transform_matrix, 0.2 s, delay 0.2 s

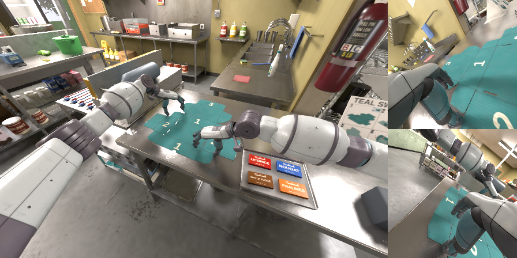R 640 -57 28, 8 14 -99, 47 87 16, 81, tips 20 8 153, 30 109 155, 6 110 154. L 969 126 29, 7 -15 -99, -44 88 -16, 83, tips 21 -6 153, 30 -109 155, 6 -109 154. Base. Head 0 42. Camera 203 0 550, 74 0 -67, 0 -100 0
right matrix: -0.882 0.465 0.077 0.640 0.472 0.870 0.144 -0.057 0.000 0.163 -0.987 0.028; gripper: 0.081; thumb: 0.020 0.008 0.153; index: 0.030 0.109 0.155; middle: 0.006 0.110 0.154
left matrix: -0.893 -0.443 0.075 0.969 -0.449 0.882 -0.145 0.126 -0.002 -0.163 -0.987 0.029; gripper: 0.083; thumb: 0.021 -0.006 0.153; index: 0.030 -0.109 0.155; middle: 0.006 -0.109 0.154
base: 0.000 0.000 0.000
head: 0.001 0.733

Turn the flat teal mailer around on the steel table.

right matrix: -0.928 0.368 0.065 0.665 0.374 0.913 0.163 -0.087 0.001 0.176 -0.984 0.026; gripper: 0.084; thumb: 0.018 0.005 0.153
left matrix: -0.920 -0.386 0.061 0.941 -0.391 0.907 -0.156 0.150 0.005 -0.168 -0.986 0.026; gripper: 0.085; thumb: 0.021 -0.004 0.153; index: 0.030 -0.109 0.154; middle: 0.006 -0.110 0.154
